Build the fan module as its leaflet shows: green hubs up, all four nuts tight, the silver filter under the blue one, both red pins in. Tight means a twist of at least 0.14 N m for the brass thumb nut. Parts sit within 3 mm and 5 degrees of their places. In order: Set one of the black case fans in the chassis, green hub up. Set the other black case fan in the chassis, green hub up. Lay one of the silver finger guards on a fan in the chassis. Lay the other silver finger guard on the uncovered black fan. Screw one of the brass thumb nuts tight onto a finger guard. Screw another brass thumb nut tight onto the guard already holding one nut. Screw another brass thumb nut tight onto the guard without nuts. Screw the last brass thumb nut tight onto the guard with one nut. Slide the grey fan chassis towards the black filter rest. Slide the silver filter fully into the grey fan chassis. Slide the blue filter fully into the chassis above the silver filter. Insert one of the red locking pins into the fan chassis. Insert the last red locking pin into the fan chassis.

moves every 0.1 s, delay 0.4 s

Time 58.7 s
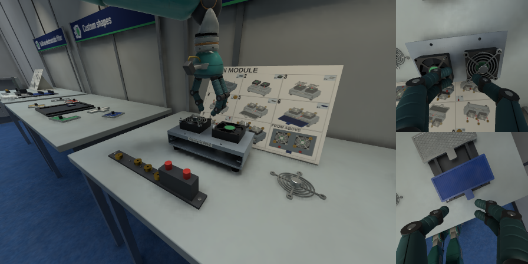C525 R607515238521596518560502420047t500467645i512531646m488531646e618453157 L511527346509599510427499568037t500528645i512474647m488474646e433460324 E532525

L546517464500528511500
L545521466493526516500
L543525468490523517500
L540529469489520514500
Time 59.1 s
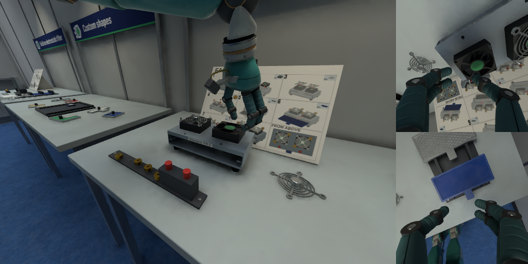C525 R607515238521596518560502420047t500467645i512531646m488531646e618453157 L533531327522595523465486592037t500528645i512474647m488474646e448462325 E532525

L532530474491514510500
L521528483495507505500
L510520492
L503510498
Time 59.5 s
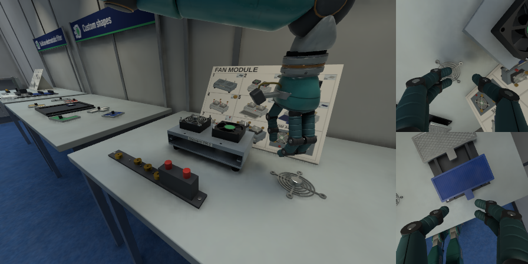C525 R607514238521596518560502420047t500467645i512531646m488531646e618452157 L552542312504600505502495600037t500528645i512474647m488474646e476469318 E532525

hold
hold
L500500500
hold
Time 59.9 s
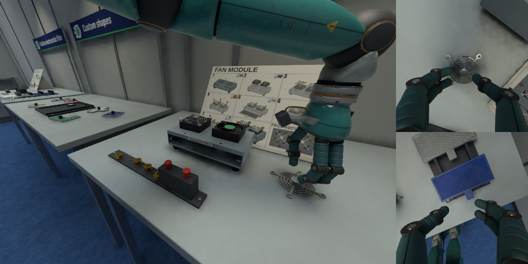C525 R607514238521596518560502420047t500467645i512531646m488531646e618452157 L558550307500600500508500600037t500528645i512474647m488474646e485475312 E532525

hold
L503509502
L506517504
L504518503
L501513501
L500507500500500500500
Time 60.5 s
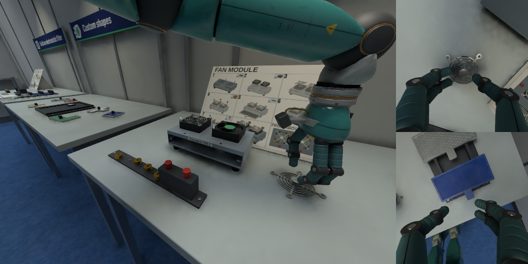C525 R607514238521596518560502420047t500467645i512531646m488531646e618452157 L558551307500600500508500600037t500528645i512474647m488474646e485475313 E532525

hold
hold
hold
Lt500495500i500505500m500504500
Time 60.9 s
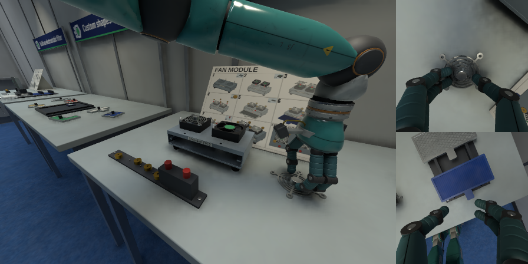C525 R607514238521596518560502420047t500467645i512531646m488531646e618452157 L559557308500600500508500600037t500528645i512474647m488474646e487480311 E532525

hold
Lt500495500i500505500m500504500
Lt500495500i500505500m500504500
Lt500495500i500505500m500504500
Lt500495500i500505500m500504500
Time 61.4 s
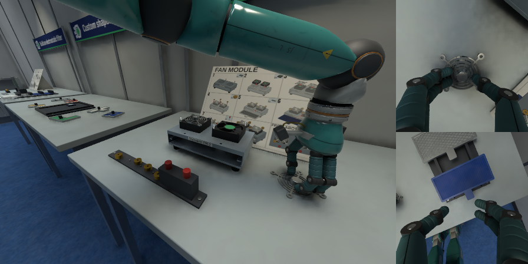C525 R607514238521596518560502420047t500467645i512531646m488531646e618452157 L559558308500600500508500600032t500525645i512476647m488476646e487480310 E532525

Lt500495500i500505500m500504500
Lt500495500i500505500m500504500
Lt500498500i500505500m500504500
Lt500501500i500499500m500504500
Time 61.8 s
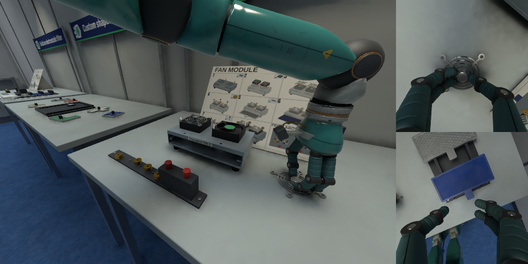C525 R607514238521596518560502420047t500467645i512531646m488531646e618452157 L559558308500600500508500600020t500519645i512482646m488481646e487480310 E532525

Li500499500m500504501
Lm500504500
Lt500497499i500502499m500501499
Lt500492497i500506498m500504498
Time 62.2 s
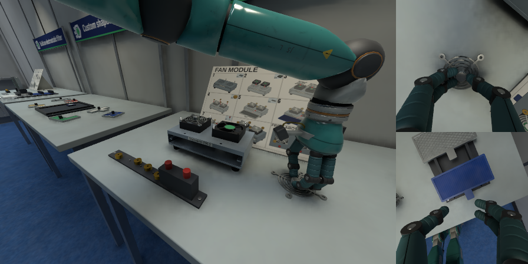C525 R607514238521596518560502420047t500467645i512531646m488531646e618452157 L559558308500600500508500600015t500517646i512485647m488485646e487480310 E532525

Lt500489496i500508497m500505497
Lm500506498
L500494500
L498482502t500492497
L493468506501494497500
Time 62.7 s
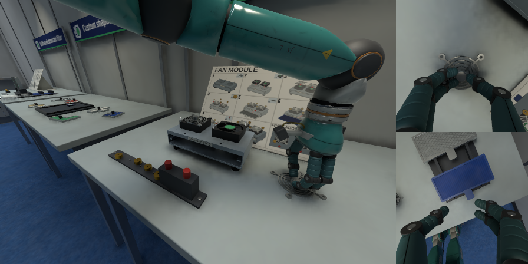C525 R607514238521596518560502420047t500467645i512531646m488531646e618452157 L559558308500600500508500600013t500516645i512485646m488487646e487480310 E532525

L486458511504485493500
L479455517506478490500t500491497i500508498
L474456521505472488500
L470461525501468490500
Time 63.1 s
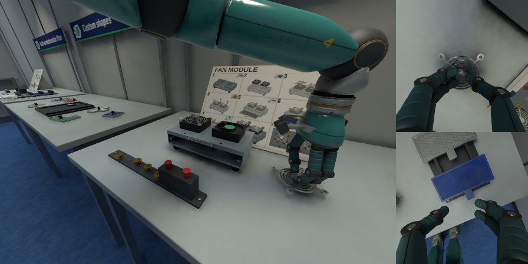C525 R607514238521596518560502420047t500467645i512531646m488531646e618452157 L559553309501600501507499600012t500515645i512485646m488487646e486478311 E532525

L467465528497466494500i500508497
L465470531493467500500
L463477534490468506500e478485503
L465487533490473508500t500492497
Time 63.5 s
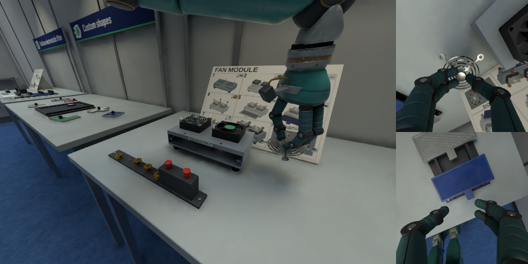C525 R607514238521596518560502420047t500467645i512531646m488531646e618452157 L549534317514598511471494595012t500515645i512485647m488487646e470466320 E532525

L469500529492481507500
L476511522495488506500
L486518513m500505498
L494516506499499501500
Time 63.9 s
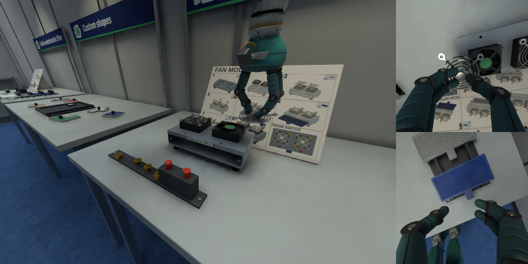C525 R607514238521596518560502420047t500467645i512531646m488531646e618452157 L533522331507600506429501570011t500515645i512485647m488487646e456459323 E532525

L498509502
L500502500
hold
L500501500
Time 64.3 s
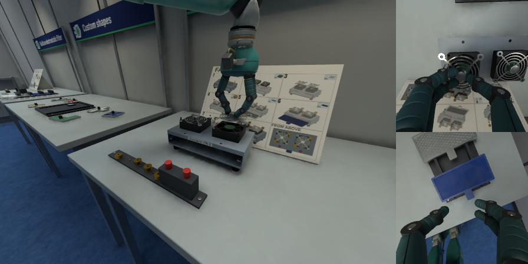C525 R607514238521596518560502420047t500467645i512531646m488531646e618452157 L525527339500600500419500559012t500515645i512485646m488487646e452460324 E532525

hold
hold
hold
L500500500
L499502501500498500500
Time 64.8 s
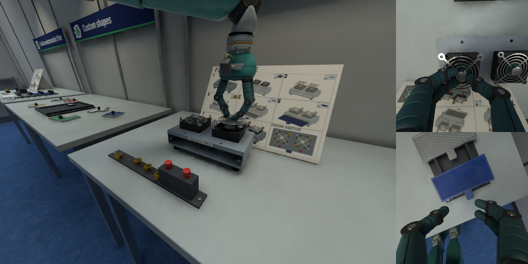C525 R607514238521596518560502420047t500467645i512531646m488531646e618452157 L524528339500600500419500559011t500515645i512485646m488487646e451461324 E532525

L499504502500497500500
L499504503500497500500
L499504502500498500500
L499505500
L500505500
L500504500
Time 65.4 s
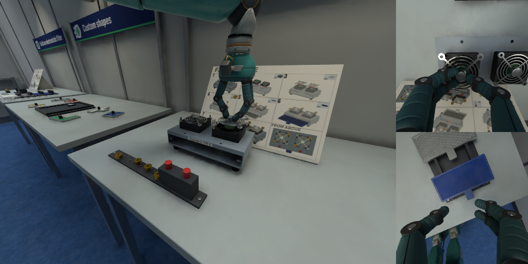C525 R607514238521596518560502420047t500467645i512531646m488531646e618452157 L524529340500600500418500557011t500515645i512485646m488487646e451462324 E532525

L500504500
L500505500
L501505500
L500504500
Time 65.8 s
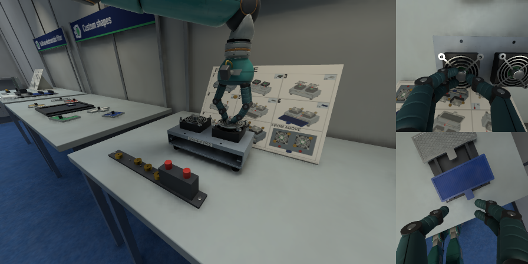C525 R607514238521596518560502420047t500467645i512531646m488531646e618452157 L524531340500600500417500556011t500515645i512485646m488487646e451463324 E532525

L500503500
L500502500
hold
hold
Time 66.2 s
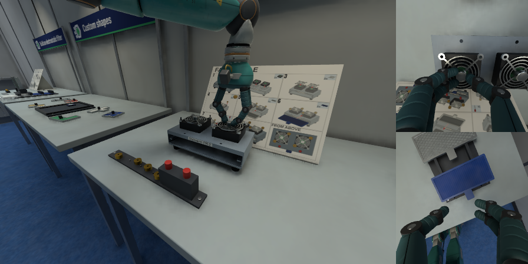C525 R607514238521596518560502420047t500467645i512531646m488531646e618452157 L524533340500600500417500556011t500515645i512485646m488487646e451464325 E532525

Lt500496498i500504498m500502499
Lt500501500i500501500m500501500
Lt500502500i500499500m500499500
Lt500503500i500497500m500497500
Lt500504500i500496500m500496500
Lt500508500i500491500m500490500
Lt500509500i500491500m500492500
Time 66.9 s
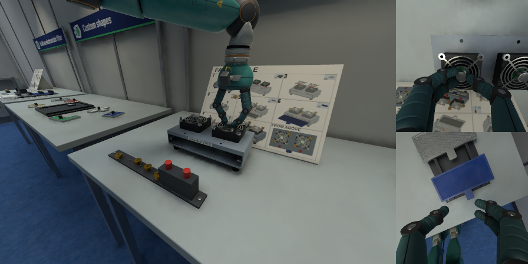C525 R607514238521596518560502420047t500467645i512531646m488531646e618452157 L524534340500600500417500556014t500517645i512484646m488487646e452464325 E532525

Lt500508500i500491500
Lt500506501i500494501
L500500500i500496501m500498501
Lt500499500i500499500m500501500
L500500500t500493498i500505499m500505499
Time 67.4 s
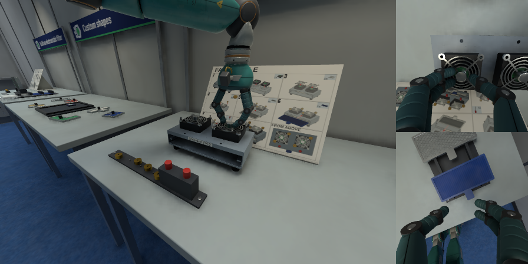C525 R607514238521596518560502420047t500467645i512531646m488531646e618452157 L524534340500600500417500556029t500524645i512477646m488479646e452464325 E532525

L498495500t500487497i500509498m500509498
L495485500t500487497i500510498m500509498
L484481498502499499500t500503502i500499501m500495501
L468485496505498498500
L455492496508496496500
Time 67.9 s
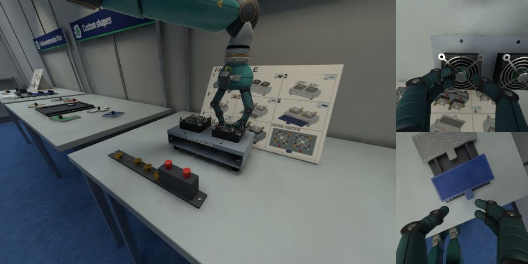C525 R607514238521596518560502420047t500467645i512531646m488531646e618452157 L524534340500600500417500556032t500526645i512475646m488478646e452464325 E532525

L449498495511495495500
L447503494512494494500
L446507493512493493500
L447509493509492494500
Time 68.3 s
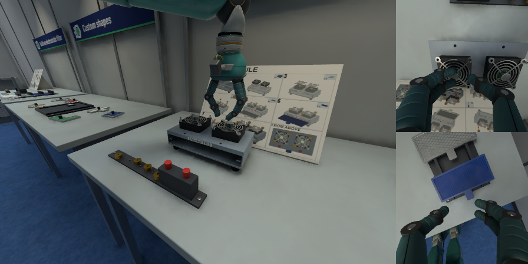C525 R607514238521596518560502420047t500467645i512531646m488531646e618452157 L514527339502600505416499554027t500522645i512478646m488478646e435459324 E532525

L447511493505492496500e449492475
L448513495500493498500e457492474
L449514496494493500500e462492474
L449517496489492503500e471494478
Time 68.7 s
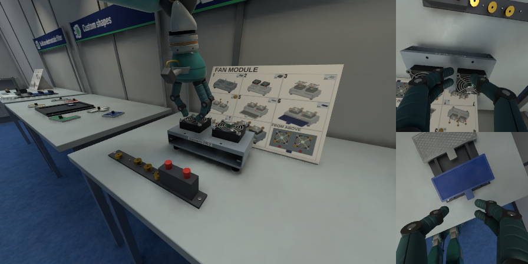C525 R607514238521596518560502420047t500467645i512531646m488531646e618452157 L493528337510597522411498546030t500524646i512477646m488477646e415456319 E532525

L450517497486493505500e479495482
L451520497486494506500
L452523497487494505500
L460525497490496504500
